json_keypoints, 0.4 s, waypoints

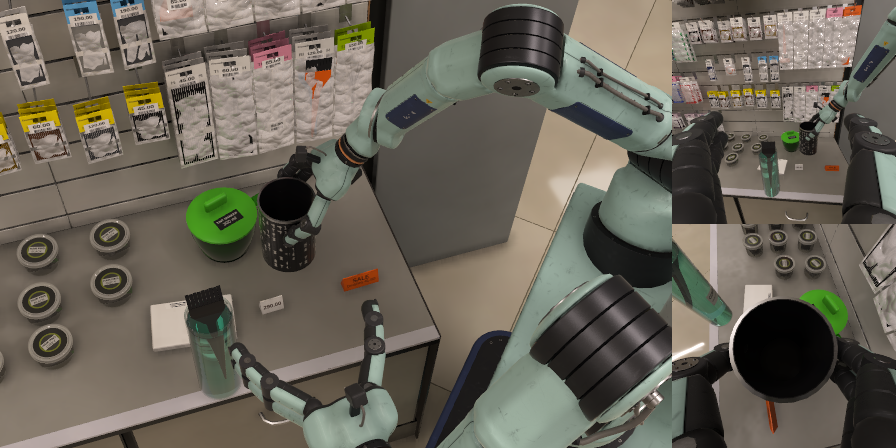R 638 -10 221, 49 30 -82, 53 -85 0, 94, tips 0 -60 177, 15 56 178, -15 57 178. L 409 349 488, 77 -64 -7, -64 -77 2, 152, tips 0 92 177, 15 -91 178, -15 -91 178. Camera 139 850 1462, 26 -55 -79, -89 -45 2
{"right": {"points": [579.0, -46.3, 318.7, 607.7, 38.7, 220.6, 668.1, -58.2, 220.9], "thumb": [0.0, -60.2, 176.6], "index": [15.2, 56.5, 178.3], "middle": [-15.2, 56.7, 178.2]}, "left": {"points": [317.2, 425.3, 496.0, 354.6, 282.6, 489.3, 464.2, 415.5, 486.0], "thumb": [0.0, 92.1, 176.6], "index": [15.2, -90.6, 178.0], "middle": [-15.2, -90.6, 178.0]}}

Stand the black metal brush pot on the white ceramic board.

{"right": {"points": [675.5, 43.9, 307.1, 666.8, 129.2, 209.5, 753.2, 80.3, 209.6], "thumb": [0.0, -33.7, 173.9], "index": [15.2, 34.6, 176.4], "middle": [-15.2, 33.7, 176.2]}, "left": {"points": [317.2, 425.2, 496.1, 354.6, 282.5, 489.4, 464.2, 415.3, 486.1]}}
